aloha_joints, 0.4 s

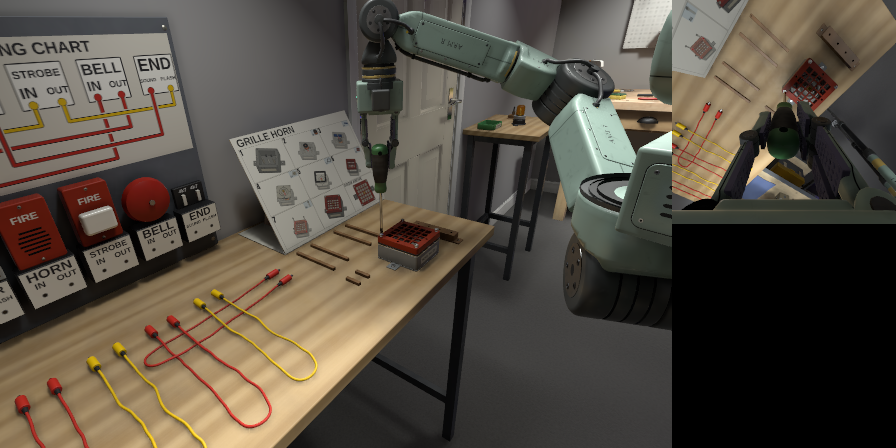R joints 57 114 -66 95 -62 110 87, 673 -23 236, 0 0 -100, -62 -78 0, 31. Torso joints 614. Base. Camera 130 483 449, 73 -52 -44, -60 -80 -6
[0.992, 1.998, -1.146, 1.655, -1.078, 1.916, 1.516, 0.26, 0.614, 0.000, 0.000, 0.000]

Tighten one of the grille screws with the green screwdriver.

[0.971, 1.951, -1.105, 1.665, -1.110, 1.961, 0.578, 0.18, 0.614, 0.000, 0.000, 0.000]
